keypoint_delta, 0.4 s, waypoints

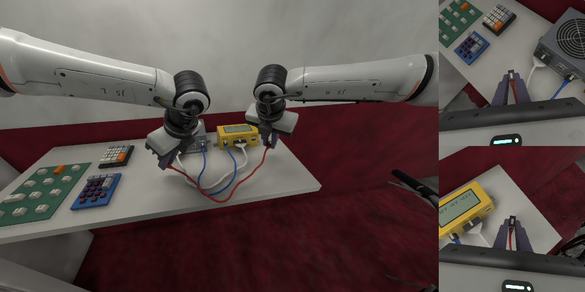R 181 307 424, 29 87 40, 81 0 -58, 17. L -162 307 325, -43 87 25, 51 1 86, 17. Base. Head -6 37. Camera 386, 0 60 80, 100 0 0

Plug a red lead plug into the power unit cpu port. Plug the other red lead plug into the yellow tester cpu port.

R504500501482500500459500529 L520500504519500508527500545 E500500
